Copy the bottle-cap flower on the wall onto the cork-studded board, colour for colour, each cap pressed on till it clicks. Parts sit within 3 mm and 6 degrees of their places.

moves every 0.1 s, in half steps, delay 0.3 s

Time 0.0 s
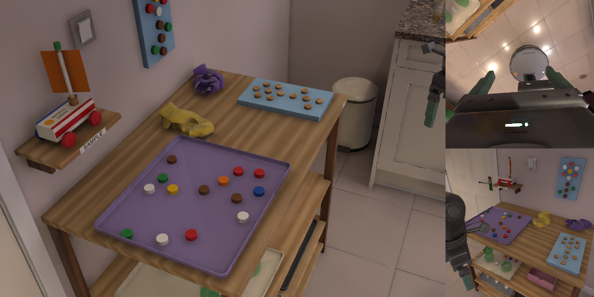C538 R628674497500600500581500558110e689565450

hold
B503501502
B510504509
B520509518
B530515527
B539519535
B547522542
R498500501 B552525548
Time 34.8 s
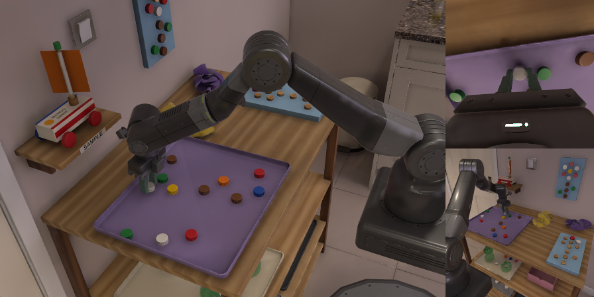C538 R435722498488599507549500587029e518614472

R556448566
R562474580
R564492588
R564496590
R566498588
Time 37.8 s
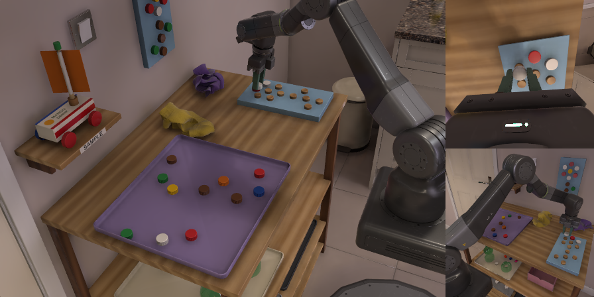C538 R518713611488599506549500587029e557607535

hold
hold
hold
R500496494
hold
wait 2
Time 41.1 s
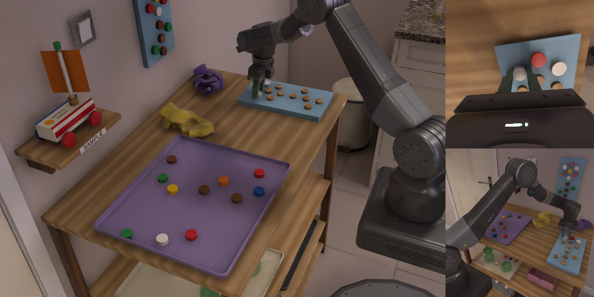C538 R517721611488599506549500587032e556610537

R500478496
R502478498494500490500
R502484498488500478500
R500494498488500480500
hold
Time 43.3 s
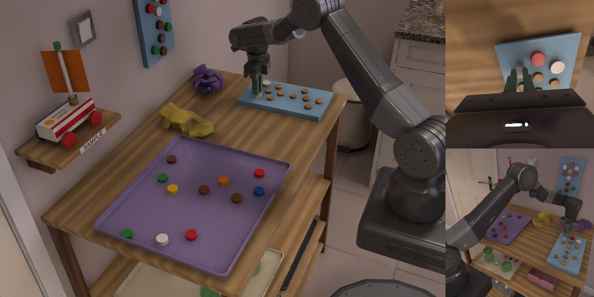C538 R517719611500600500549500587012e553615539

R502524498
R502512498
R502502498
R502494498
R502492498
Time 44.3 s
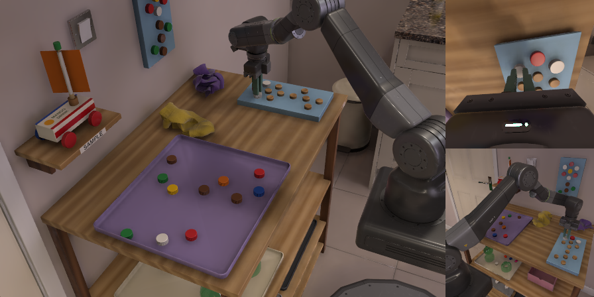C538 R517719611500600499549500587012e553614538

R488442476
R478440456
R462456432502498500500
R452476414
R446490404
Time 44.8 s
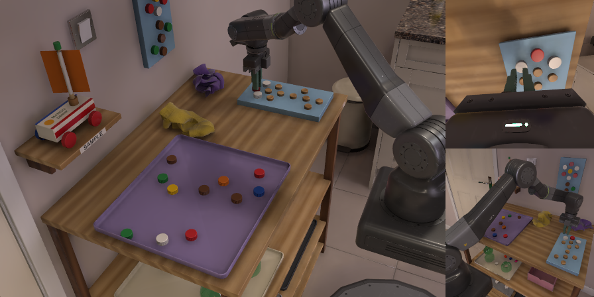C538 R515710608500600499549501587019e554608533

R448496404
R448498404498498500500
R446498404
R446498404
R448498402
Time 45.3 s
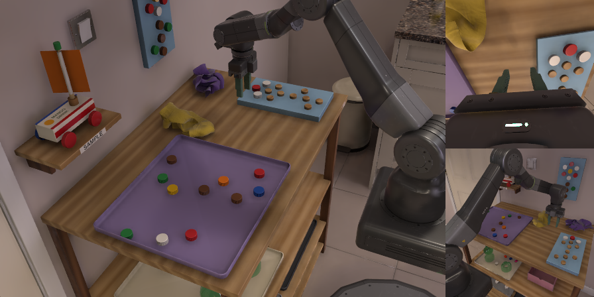C538 R503705587500600500549500587044e550600521

R448498404500498500500
R446498404
R446500404
R448498404
R448498404
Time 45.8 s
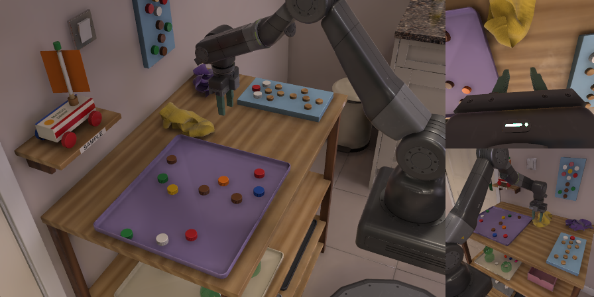C538 R487705559500600500547500588044e543595504

R446498406500498502500
R446498406
R448498406
R448500404498498500500
R448500404
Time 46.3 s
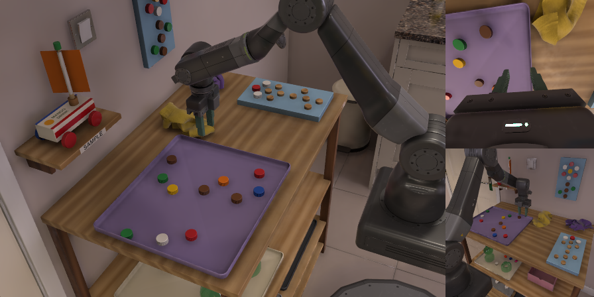C538 R472705533500600500546500589044e537595490

R448502406
R450508410
R458526422500498500500
R468544440
R482550466
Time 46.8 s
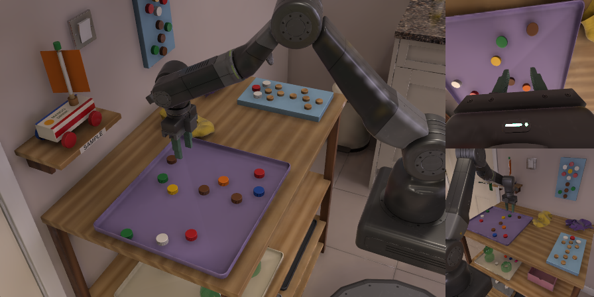C538 R457705507500600500546500589044e530599478

R492546486
R500534496
R502522500
hold
hold
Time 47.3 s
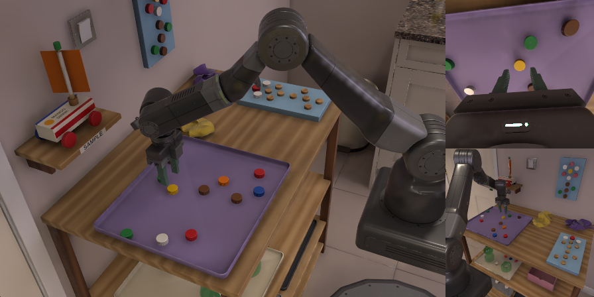C538 R451717496501600500545500589044e524606473

R502498500
hold
R502498500
hold
R502498502
R504498504
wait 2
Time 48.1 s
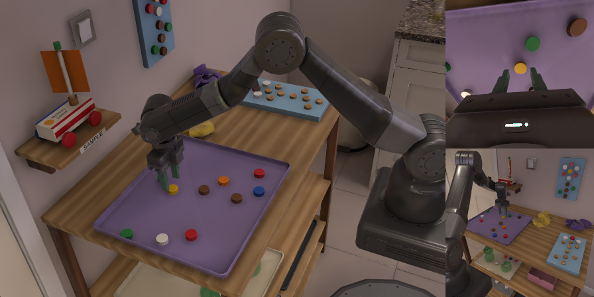C538 R451719496500600500545500589044e523607473

hold
R502510500
R502520502
R502526502
R502522500
R504516500
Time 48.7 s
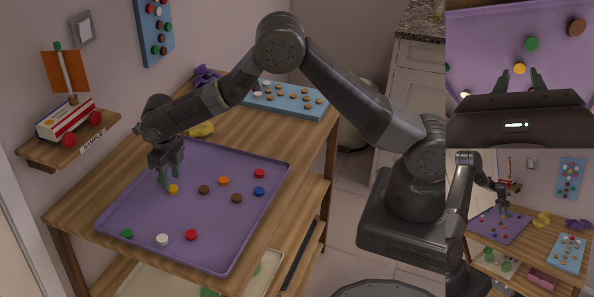C538 R451721496501600500545500589044e522608474

R502510500
R502504500
R502500500
hold
hold
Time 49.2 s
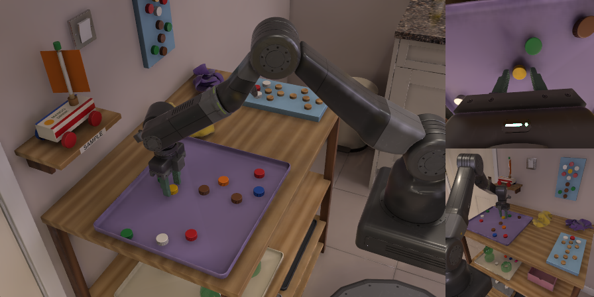C538 R451726496501600500545500589044e521610474

R502498500500500500460
R502498500500500500460
R502498500500500500460
hold
R502498502500500502471
hold
R504488500
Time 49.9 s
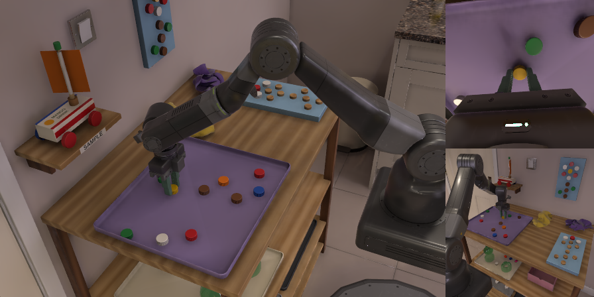C538 R451726496501600500545500589029e521610474

R504470500
R504448502
R506428508
R518420528
R536428554
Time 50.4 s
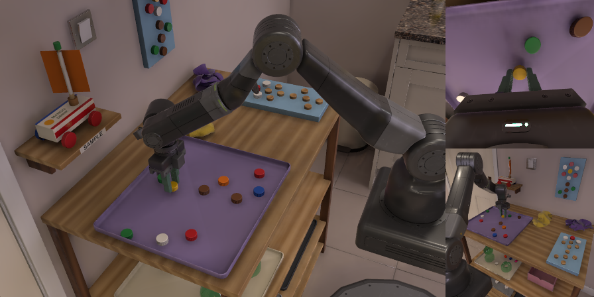C538 R451720497500600500545500589029e523607474

R550450576
R556476586
R558494592
R560498594
R562498594
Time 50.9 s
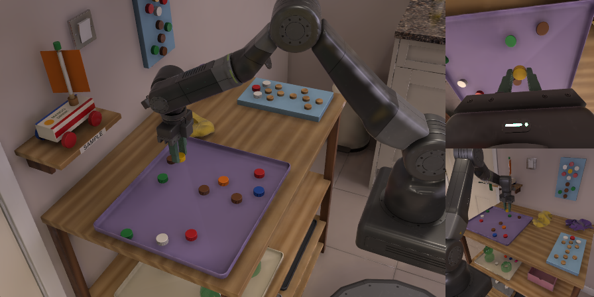C538 R461705512500600500545500589029e533597481

R562498592
R560498592
R560500592
R560500594
R560498594
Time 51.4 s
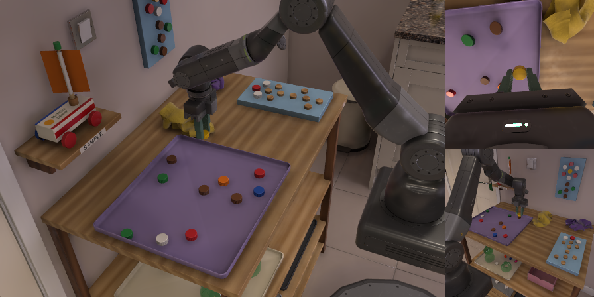C538 R477705537500600500545501589029e540594494

R560498592
R560498590
R560498592
R560498592
R558498592
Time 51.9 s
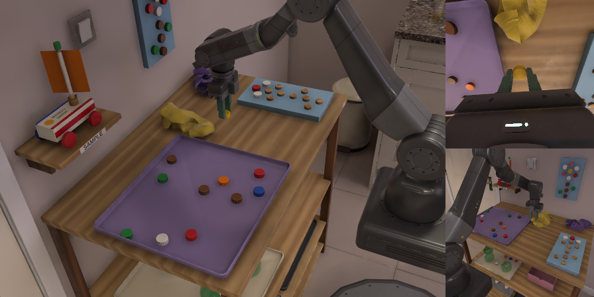C538 R493705562500600500545501589029e547594507

R560500590
R560500592
R558498592
R558498590
R558498590
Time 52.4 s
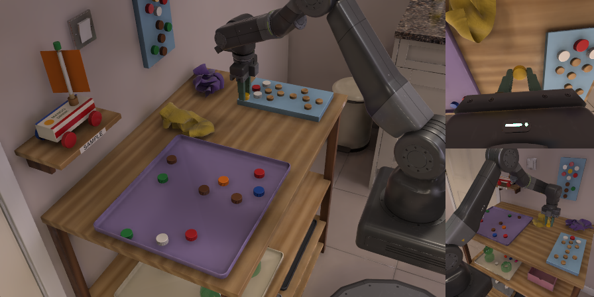C538 R509705588500600500545501589029e553598521

R556504586
R552512578
R540522560
R526530538
R512532518
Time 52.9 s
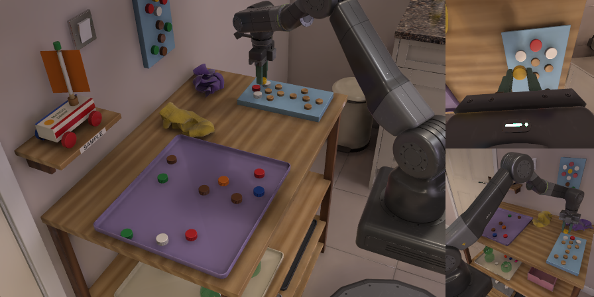C538 R524706612500600499545501589029e558607536

R504524504
R502514498
R502504498
hold
hold
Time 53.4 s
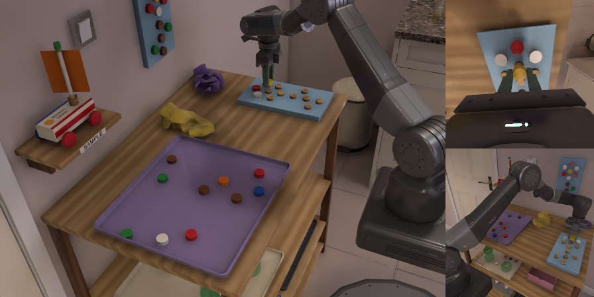C538 R527714618500600500545500589029e559612541

hold
hold
R500498496
R498498494
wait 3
R502508498
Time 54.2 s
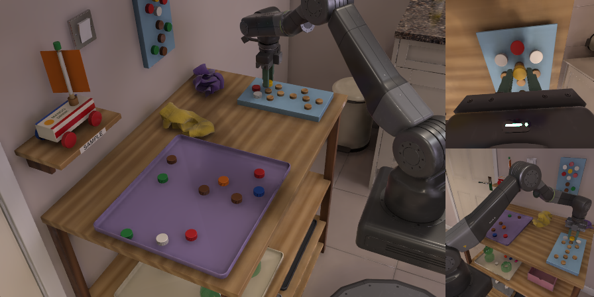C538 R527714617500600500545500589029e559612541

R502516496
R500520496
R500518498
R500520498
R502518498
R502518496
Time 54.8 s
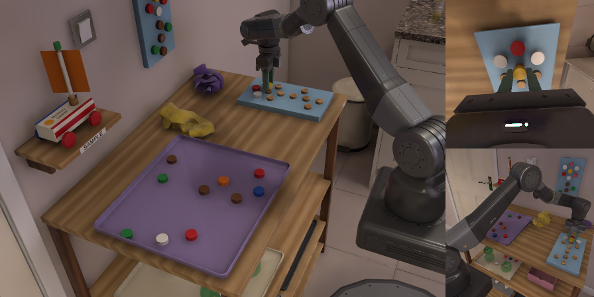C538 R527717617500600500545500589029e558614542

R502516498
R500516498
R500518498
R500520498
R500518498
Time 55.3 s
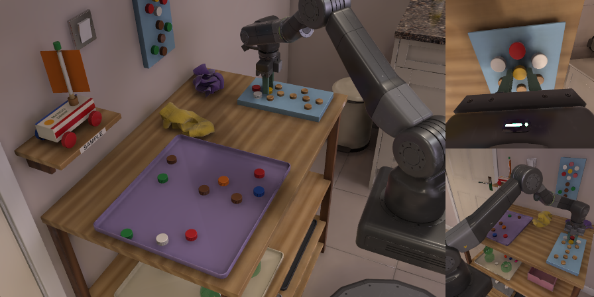C538 R527721617500600500545500589029e557616543

R500510498
R500502498
R500500498
hold
hold
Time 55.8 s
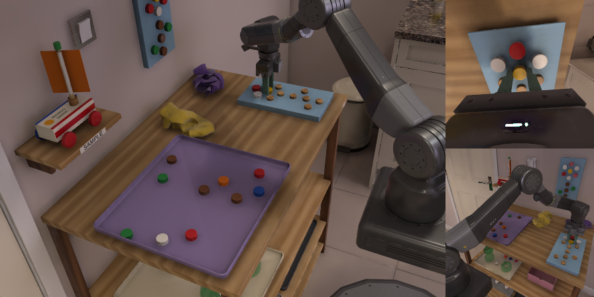C538 R527721617500600500545500589029e557616543

R502498498
hold
hold
hold
R500498498500500500511
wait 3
R502490496
R502474496
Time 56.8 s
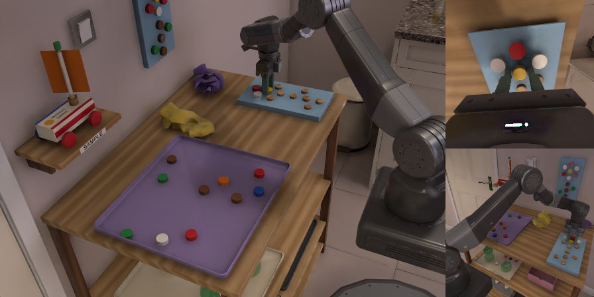C538 R527721617500600500545500589040e557616543

R500454490500498500500
R496434476
R494430454
R492446422
R488470400
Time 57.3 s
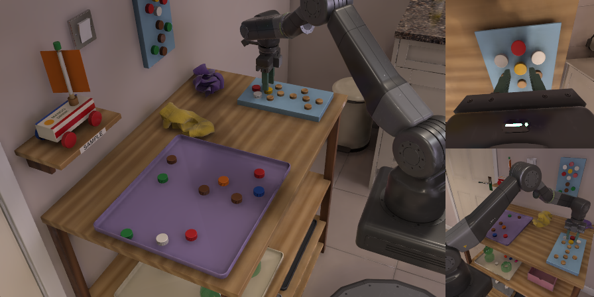C538 R527713615500600500544500590040e559610539

R486486390500498500500
R486496388
R488498388
R488498388500498500500
R486498388
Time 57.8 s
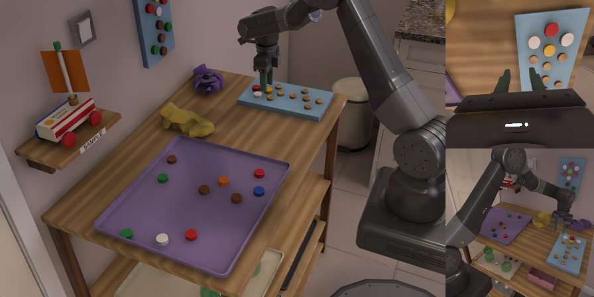C538 R523705590500600500543500590040e560594522

R486498388
R486498388498498500500
R488498388
R488498388
R488498388
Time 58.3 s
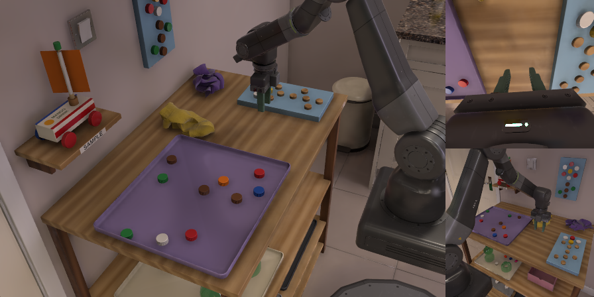C538 R519705560500600500542500591040e561584505

R486498390
R486500390500498500500
R488504390
R488512396498498500500
R490532414
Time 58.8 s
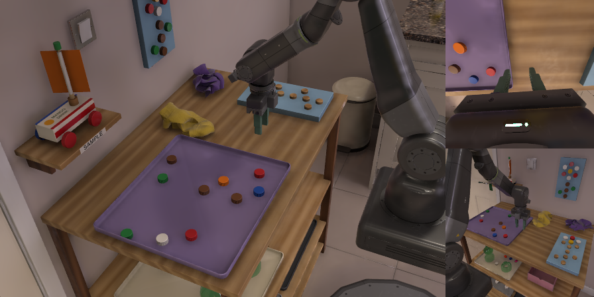C538 R516705530500600500541500591040e562578489

R494548438
R498550466500498500500
R500544486
R500532496
R502520500
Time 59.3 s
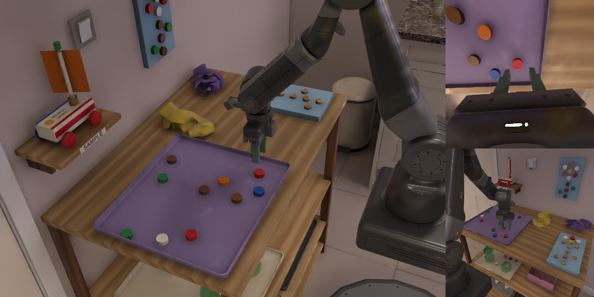C538 R513714510501600500540499592040e556579481

hold
hold
hold
hold
hold
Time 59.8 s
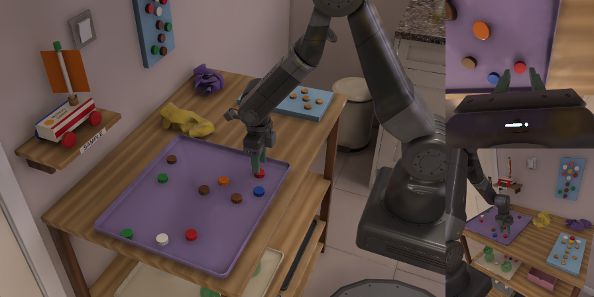C538 R513719510500600500540500592040e552581482

R502500502
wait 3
R502510500500500500504
R502522500
R502526500
R502524500
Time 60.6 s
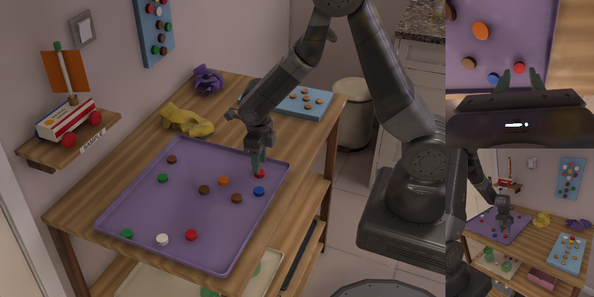C538 R513720510500600500540500592040e552582482

R502516500
R502510498
R502504498
hold
hold
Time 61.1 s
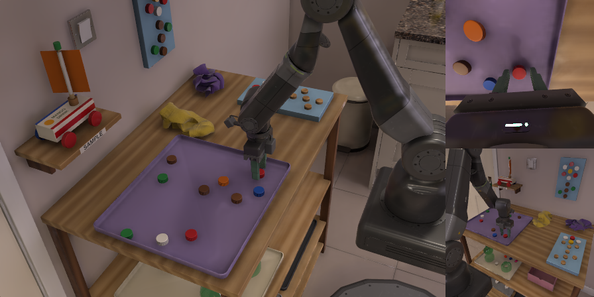C538 R513726510501600500540500592044e547585483

R502498500500500502460
R502500500500500502460
R502500500500500500460
hold
hold
R502498500500500500471
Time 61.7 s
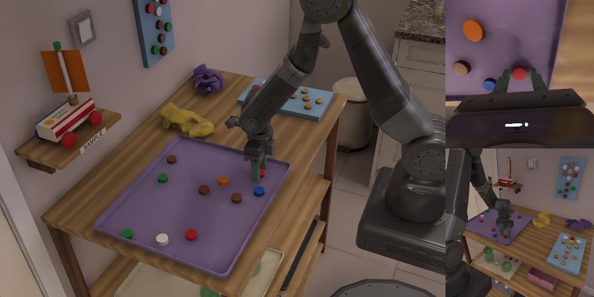C538 R513726510500600500540500592044e547585483

hold
hold
R502488498
R502470498
R504450502
R504430508
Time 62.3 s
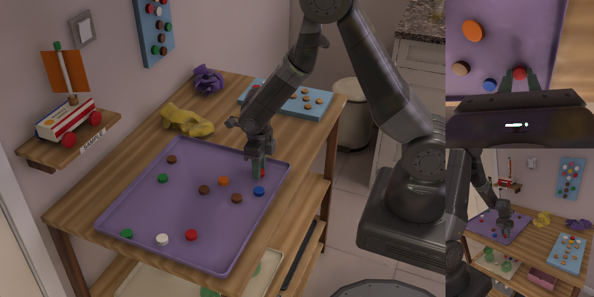C538 R513726510500600500540500592029e547585484

R508422528
R514428556
R518450584
R522476598
R522492604
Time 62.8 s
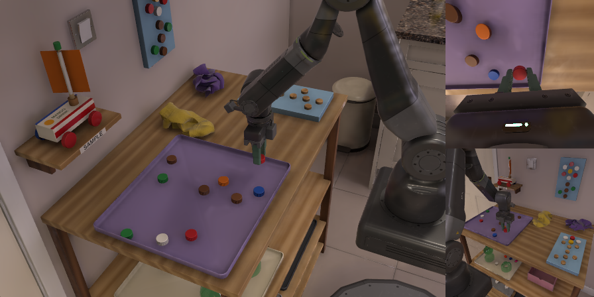C538 R514710514500600500540500592029e561577483

R522498606
R524500606
R524500604
R524500604
R524498604
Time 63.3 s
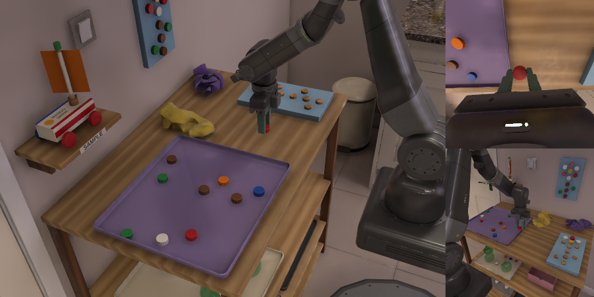C538 R520705541500600499540500592029e563579497

R524498604
R524498604
R524500604
R522500604
R522498604
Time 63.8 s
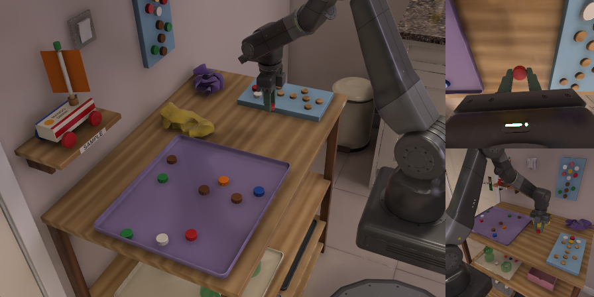C538 R526705570500600499540500592029e563586513

R522498604
R522498604
R522500602
R522504596
R520512588
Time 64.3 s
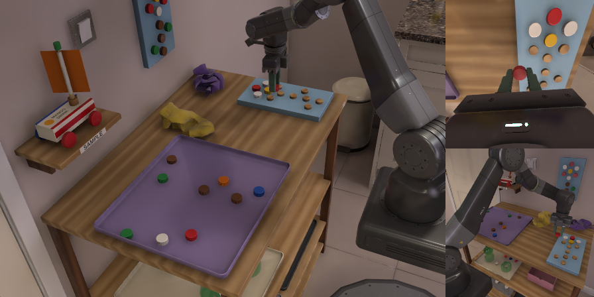C538 R532705599500600500540500592029e564598530

R516522568
R510532542
R504532520
R502524506
R502514498
